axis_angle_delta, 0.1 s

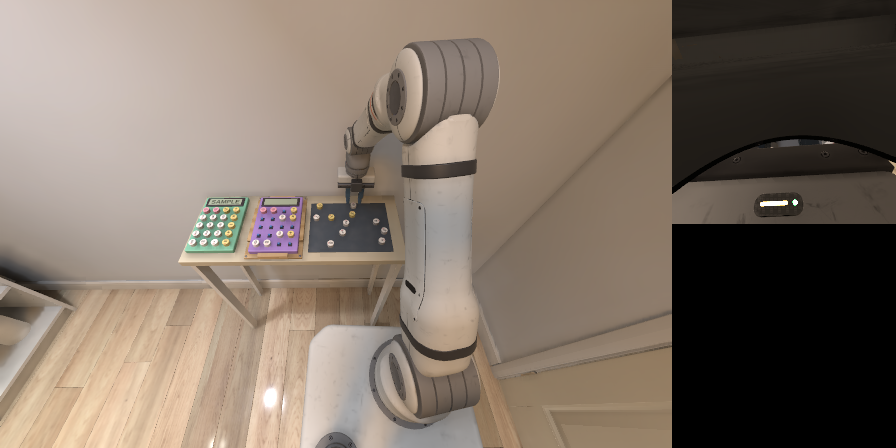R 564 111 41, 0 1 -100, 4 -100 -1, 28. Camera -1 153 628, 61 2 -79, 3 -100 0

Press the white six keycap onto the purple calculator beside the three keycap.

position: 0.0 0.0 -0.1; rotation: -0.64 -0.20 0.74 0.1
